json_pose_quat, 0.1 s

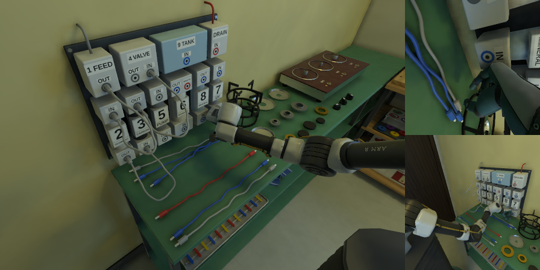R 468 -647 851, -27 -50 -82, 88 -48 0, 12, tips 15 28 124, 15 66 125, 6 43 74, -10 40 66, -22 39 59. Base. Camera 388 119 1481, 15 -73 -67, -98 -21 1
{"arm": {"position": [0.468, -0.647, 0.851], "rotation": [0.153, 0.821, 0.487, -0.255], "gripper": 0.012, "thumb": [0.015, 0.028, 0.124], "index": [0.015, 0.066, 0.125], "middle": [0.006, 0.043, 0.074], "ring": [-0.010, 0.040, 0.066], "little": [-0.022, 0.039, 0.059]}, "base": [0.000, 0.000, 0.000]}

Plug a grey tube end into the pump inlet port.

{"arm": {"position": [0.462, -0.651, 0.844], "rotation": [0.161, 0.824, 0.452, -0.300], "thumb": [0.014, 0.027, 0.124], "middle": [0.007, 0.043, 0.075], "ring": [-0.010, 0.040, 0.065], "little": [-0.021, 0.039, 0.059]}}
